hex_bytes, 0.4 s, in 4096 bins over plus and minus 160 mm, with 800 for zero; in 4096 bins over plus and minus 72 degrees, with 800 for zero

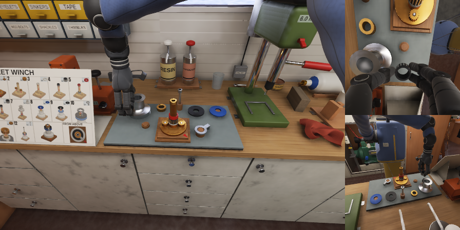R -179 384 515, -1 100 -1, -5 -1 -100, 31, tips 0 -28 176, 15 24 178, -15 26 178. Camera 499, 0 63 77, 100 0 0

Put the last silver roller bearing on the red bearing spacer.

BC987D553800800800E52800800800800800800800800800
